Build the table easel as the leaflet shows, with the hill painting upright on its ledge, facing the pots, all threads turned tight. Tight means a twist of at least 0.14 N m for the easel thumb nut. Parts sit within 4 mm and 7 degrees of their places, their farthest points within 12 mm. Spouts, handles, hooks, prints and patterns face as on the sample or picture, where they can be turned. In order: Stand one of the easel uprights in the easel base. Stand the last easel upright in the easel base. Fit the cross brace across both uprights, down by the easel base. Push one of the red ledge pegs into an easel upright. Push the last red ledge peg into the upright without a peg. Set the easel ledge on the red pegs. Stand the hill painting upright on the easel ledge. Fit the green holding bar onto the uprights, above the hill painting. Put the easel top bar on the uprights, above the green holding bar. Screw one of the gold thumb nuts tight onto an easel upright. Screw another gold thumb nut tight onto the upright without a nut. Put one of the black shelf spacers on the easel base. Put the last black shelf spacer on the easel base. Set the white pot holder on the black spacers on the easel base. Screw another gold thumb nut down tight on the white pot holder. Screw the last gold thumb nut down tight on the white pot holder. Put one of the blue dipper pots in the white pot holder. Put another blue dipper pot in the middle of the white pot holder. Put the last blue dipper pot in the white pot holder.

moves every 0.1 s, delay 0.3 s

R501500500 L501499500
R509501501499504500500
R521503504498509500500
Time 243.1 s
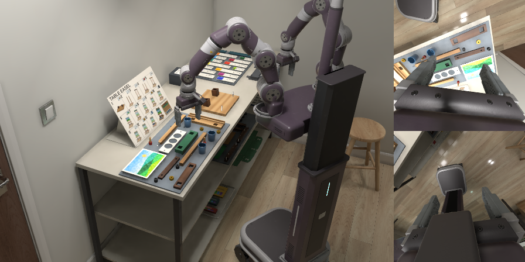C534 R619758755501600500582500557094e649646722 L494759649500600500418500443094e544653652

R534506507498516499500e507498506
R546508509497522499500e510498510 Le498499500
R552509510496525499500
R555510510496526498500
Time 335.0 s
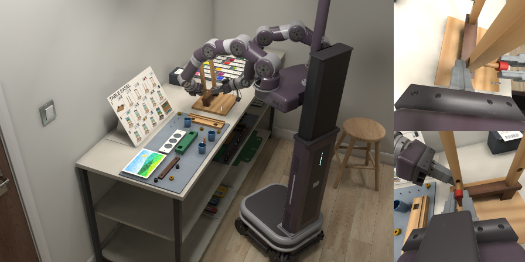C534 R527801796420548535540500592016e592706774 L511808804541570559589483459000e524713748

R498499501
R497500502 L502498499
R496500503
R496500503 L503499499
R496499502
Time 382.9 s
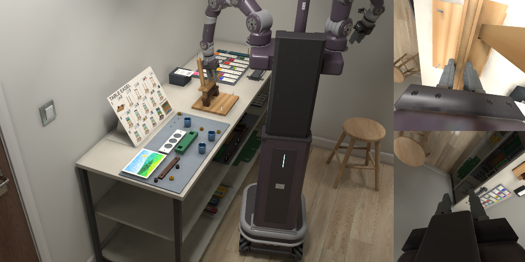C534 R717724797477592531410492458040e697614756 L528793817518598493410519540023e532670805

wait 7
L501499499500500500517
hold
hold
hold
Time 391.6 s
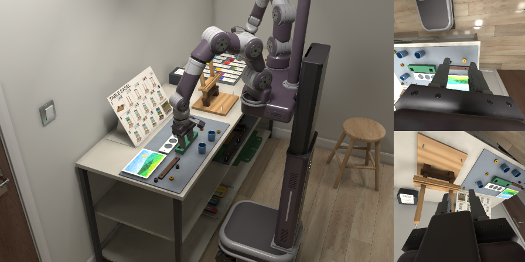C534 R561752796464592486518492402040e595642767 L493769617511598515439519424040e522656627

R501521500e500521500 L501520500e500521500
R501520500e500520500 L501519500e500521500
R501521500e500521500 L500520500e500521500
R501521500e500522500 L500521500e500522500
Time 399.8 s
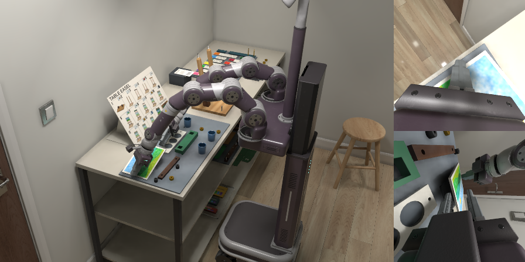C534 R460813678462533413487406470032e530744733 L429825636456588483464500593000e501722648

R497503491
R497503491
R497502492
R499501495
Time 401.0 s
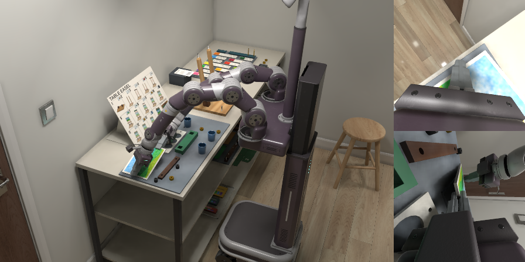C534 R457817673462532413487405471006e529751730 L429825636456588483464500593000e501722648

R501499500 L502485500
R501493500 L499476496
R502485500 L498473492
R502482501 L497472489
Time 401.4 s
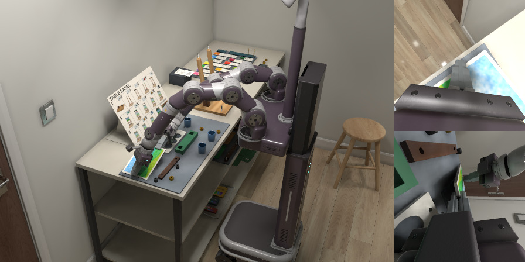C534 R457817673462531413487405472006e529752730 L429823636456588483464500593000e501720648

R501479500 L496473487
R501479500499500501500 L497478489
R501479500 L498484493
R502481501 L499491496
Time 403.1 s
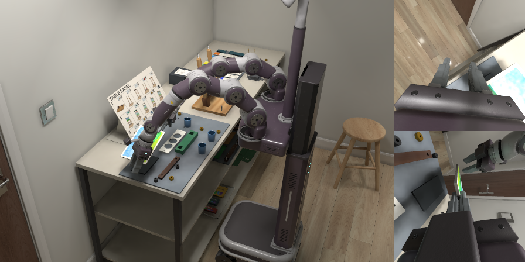C534 R457788673462532414487405471005e534724730 L436802614463591482460502592040e509701636

L538492485500495492500
L529494492500497494500
L522496496500498496500
L519497497500497496500
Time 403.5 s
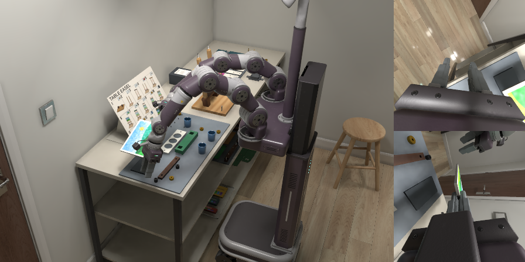C534 R457783673462532413487405471005e534722731 L452796602475595480453506588040e517694632

L524497496500497495500
L528496496500497495500
L525496497500497495500
L519496498500498496500
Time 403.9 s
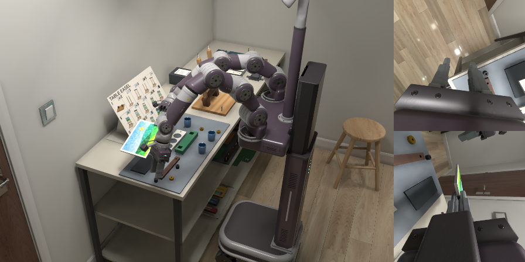C534 R457783673462532413487405471005e534722731 L461795599482596479450509586040e520691631

L521497498500498496500
L528497499500497495500
L527497500500497495500
L522497501500498496500
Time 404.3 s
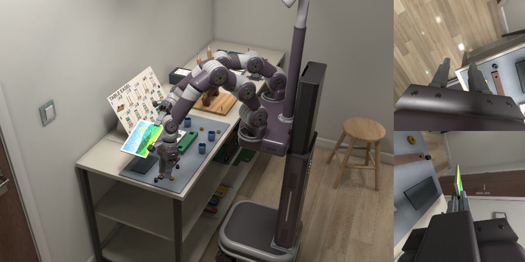C534 R457783673462532413487405471005e534723731 L471794598488597479448512585040e524689631

L521498502500498496500
L523499504501497495500
L526500507501497495500
L526500509500497495500
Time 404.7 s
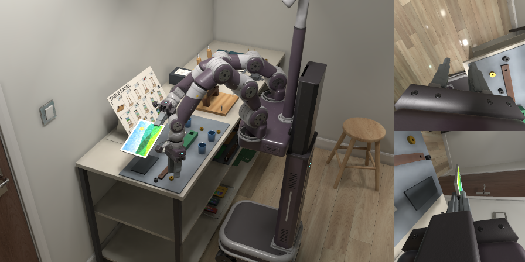C534 R457783673462532413487405471005e534723731 L481793598495598479446515583040e528686632

L522500509500498496500
L518501508500499497500
L523502512500498496500
L531503518501497494500
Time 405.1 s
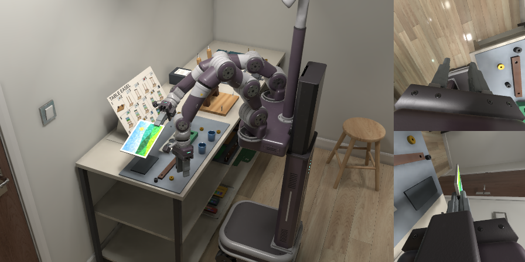C534 R457783673462532413487405471005e534723731 L491793601503598479443519580040e531684633

L539504523501496493500
L543505525501496492500
L536503521501497493500
L525502515501498495500
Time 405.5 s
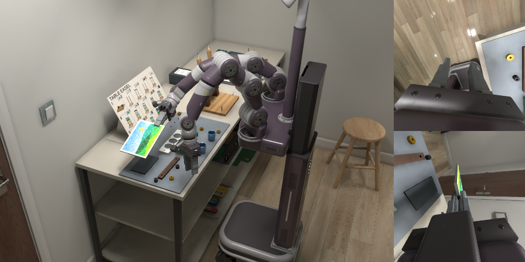C534 R457783673462532413487405471005e534723730 L502795606510597480442522579040e535682637

L513501508
L505500503
hold
hold
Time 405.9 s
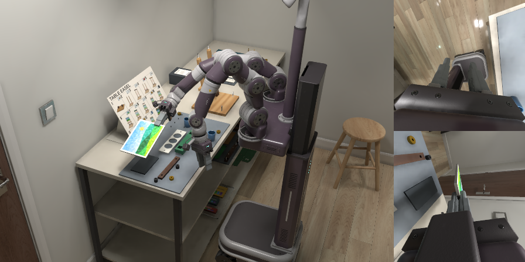C534 R457783673462532413487405471005e534723730 L515797614519596481441526577040e537681639

B499498500
B498491500
B496480500
B494469500
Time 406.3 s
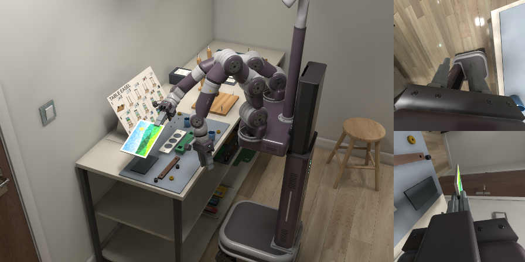C534 R457783673462532413487405471005e534723731 L515797615520596482441526577040e538681639

B492460501
B490451501
B488444501
B487440500
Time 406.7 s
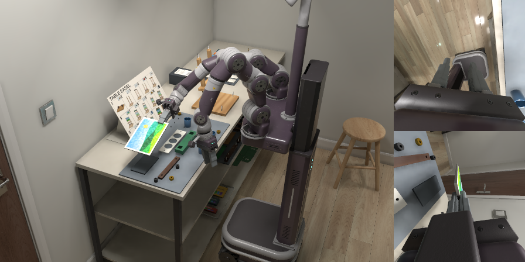C534 R464783683462532413487405471005e541722741 L522797625520596482441526577040e545681650

B487437500
B487434501
B487434501
B487435501
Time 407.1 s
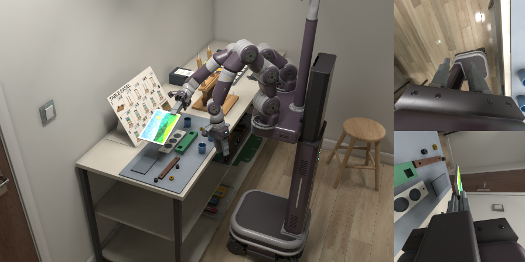C534 R479783704462532413487405471005e556722762 L538797646519596482441526577040e560681671

B487439500
B488444500
B490451500
B491459501
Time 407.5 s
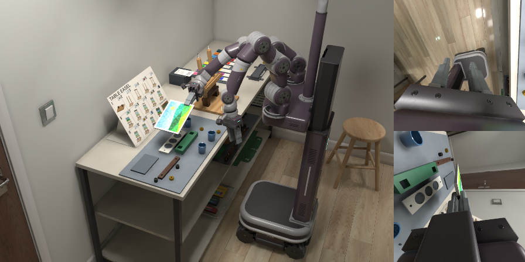C534 R496783727462532413487405471005e572723785 L554796669519596482441526576040e576681694

B493468501
B495477500
R500499498 B498488500
hold
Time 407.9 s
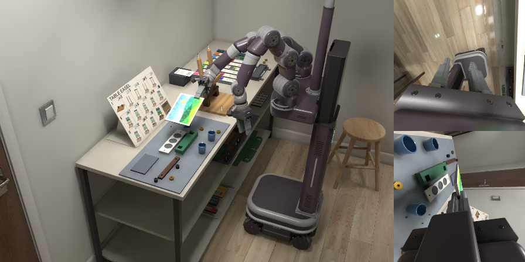C534 R507783742462532413487405471005e583723800 L565796685519596482441526576040e587681709

hold
hold
hold
hold
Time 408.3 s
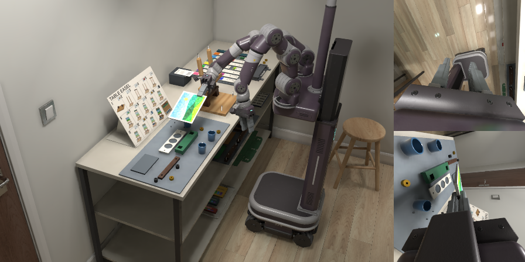C534 R508783744462532413487405471005e585723803 L567797687520596482441526576040e588681711

hold
hold
hold
hold
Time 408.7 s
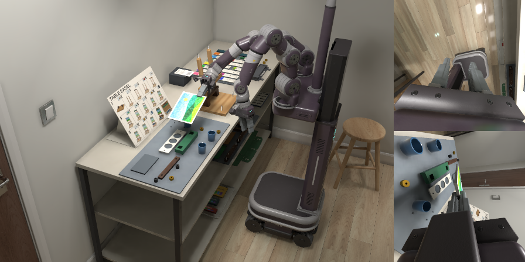C534 R508783745462532413487405471005e585723803 L567797687519596482441526576040e589681711

hold
R512496505500499504500
R524493510502499508500
R536489515503498512500
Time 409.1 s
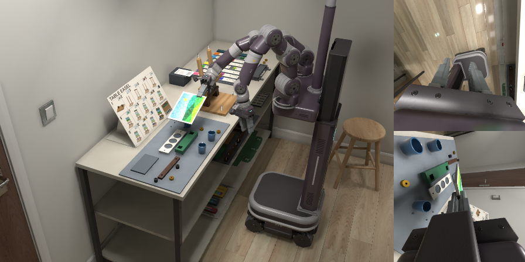C534 R508783744462532413487405471005e585723803 L567797687520596482441526576040e589681711

R544487519503497514500
R547487521504497515500
R547487523504496517500
R545488528504495518500
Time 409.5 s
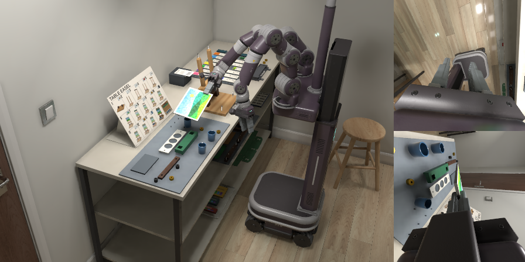C534 R519780749459529414500405468005e590715805 L567797687520596482441526576040e589681711

R541490533505496519500
R535491538505496520500
R529493539504496520500
R521496533504496517500
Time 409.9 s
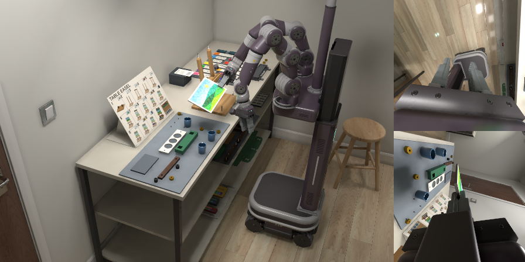C534 R540774762456523413528412462005e604703813 L567797687520596482441526576040e588681711

R513497525503497512500
R508498519502498508500
R506499517501499508500
R507499525502498511500
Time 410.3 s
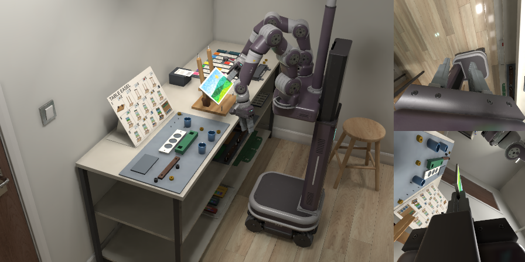C534 R548772776455517412550424460005e608702821 L567797687520596482441526576040e588681711

R507499537503498515500
R504500546504497518500
R500502551505497519500
R494504553504497519500
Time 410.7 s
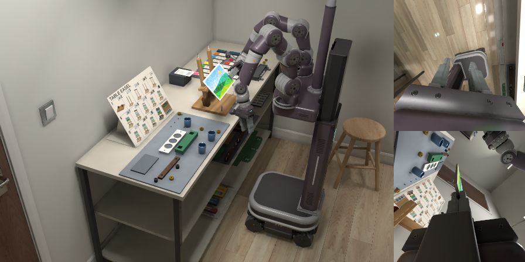C534 R551772787455513411563434459005e609704828 L567797687520596482441526576040e588681711

R488505551504498518500
R483507550504498516500
R480507549503498515500
R480507546503499514500
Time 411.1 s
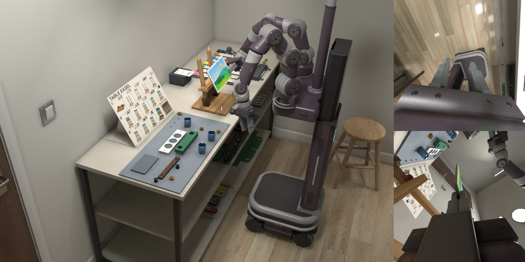C534 R548774809457506410580456459005e607713842 L567797687520596482441526576040e588681711

R482507542503499513500
R486505533502499511500
R490503523501500508500
R495501511
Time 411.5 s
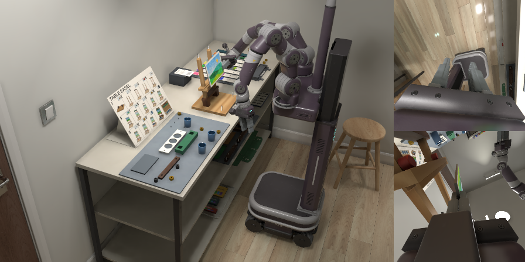C534 R539777829460502408589476461005e602728853 L567797687519596482441526576040e589681711

hold
hold
R501499500
R500499501
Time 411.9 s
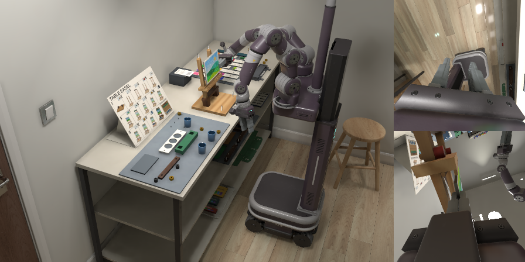C534 R536778835460500408590482461005e601734856 L567797687520596482441526576040e589681711

R496501502
R493503502
R491504503
R491504503
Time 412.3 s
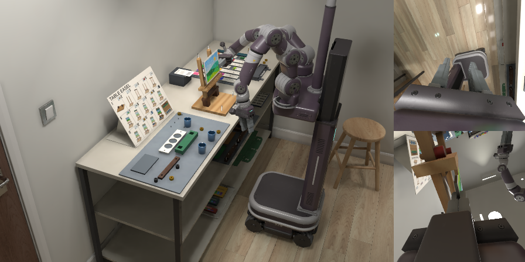C534 R535779835460500408590482461005e600735856 L567797687520596482441526576040e589681711

R493504503
R496503502
hold
R500500500
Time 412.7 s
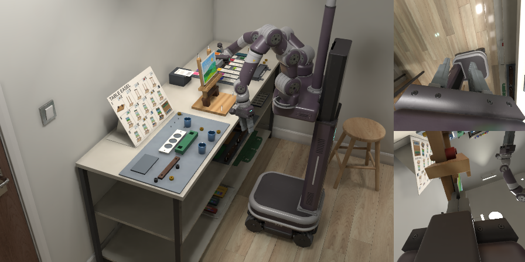C534 R531781837460500408590482461005e598740857 L567797687520596482441526576040e589681711

hold
hold
hold
R501501500
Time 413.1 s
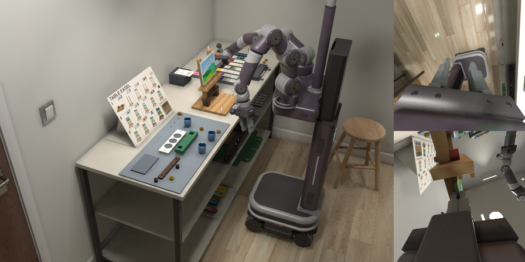C534 R531782837460500408590482461005e598741857 L567797687519596482441526576040e589681711

R502503499
R502504499
R502504500
R502504500
R502504500
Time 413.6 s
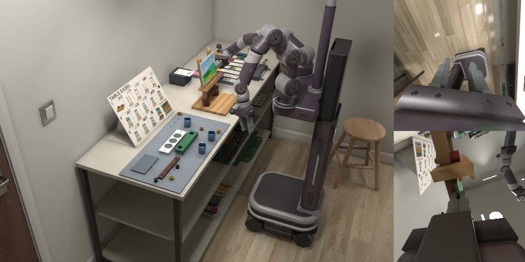C534 R531783837460500408590482461005e598742857 L567797687520596482441526576040e588681711

R501504499
R501504499
R501499500
hold
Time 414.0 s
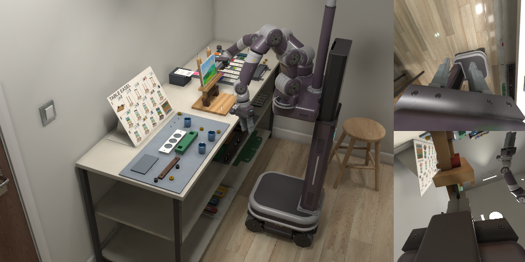C534 R531785837460500408590482461005e598743857 L567797687520596482441526576040e589681711

hold
hold
hold
hold
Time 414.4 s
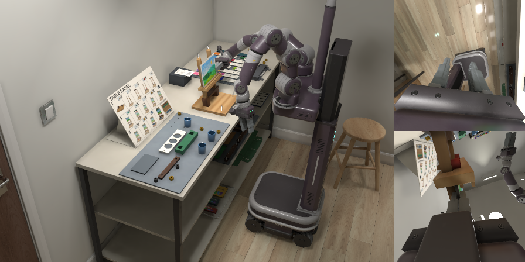C534 R531785837460500408590482461005e598743857 L567797687520596482441526576040e588681711

R500497499
R499496498
R499497496
R499499496
R499500496
R500501497
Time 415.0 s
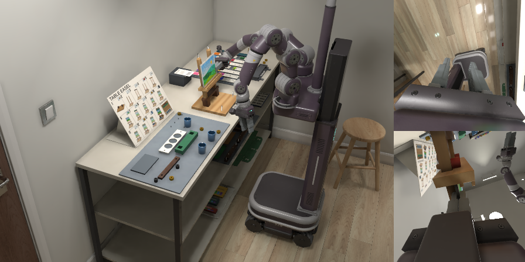C534 R531784836460500408590482461005e598742857 L567797687520596482441526576040e589681711

hold
hold
hold
R501500500
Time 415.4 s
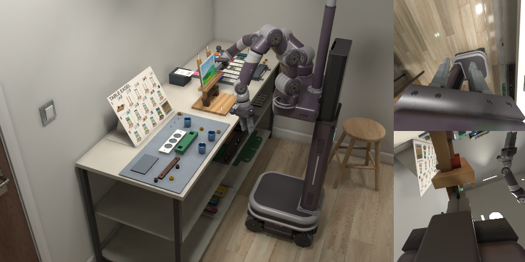C534 R531785835460500408590482461005e597743856 L567797687520596482441526576040e589681711

R502500501
hold
R501499501
hold
hold
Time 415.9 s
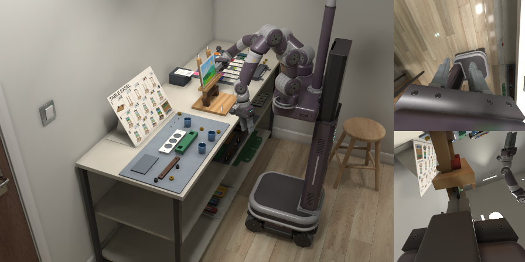C534 R531785835460500408590482461005e598743857 L567797687520596482441526576040e589681711

R502499502
R503499504
hold
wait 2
R501499500500500500519
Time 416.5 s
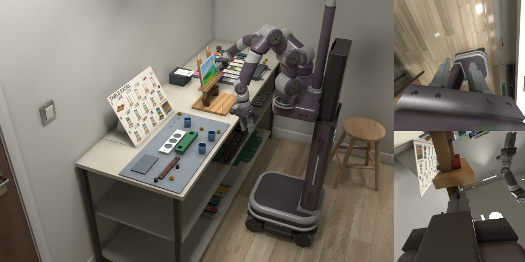C534 R531785836460500408590482461005e598743857 L567797687520596482441526576040e589681711

hold
hold
hold
R503499504
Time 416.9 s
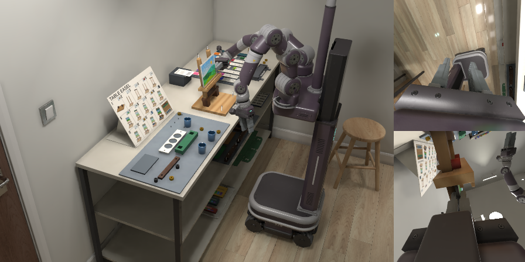C534 R531785836460500408590482461024e598743857 L567797687520596482441526576040e589681711

R506499511
R510499516
R512498517
R518497509500500499500
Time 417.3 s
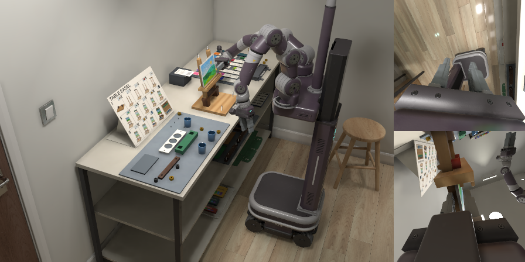C534 R532785838460500408590482461024e598744858 L567797687520596482441526576040e589681711

R527495497
R535492487
R542491481
R546490479
